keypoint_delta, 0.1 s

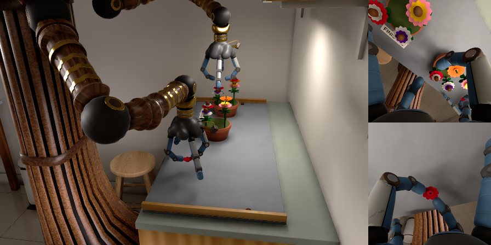R -9 615 1037, 0 100 0, -95 0 -31, 28, tips 0 -25 162, 137 0 165, 0 23 163, -135 0 167. L 153 434 1440, 0 100 0, 99 0 -15, 44, tips 0 32 163, 144 0 160, 0 -32 163, -146 0 158. Base. Camera 1511, -1 41 91, 100 3 0

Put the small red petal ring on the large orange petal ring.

R518467537494500499503499502t500502499i499500501m500498499r497500497 L503495552496500508504500493t500500500i504500497m500500500r500500500 B500500500
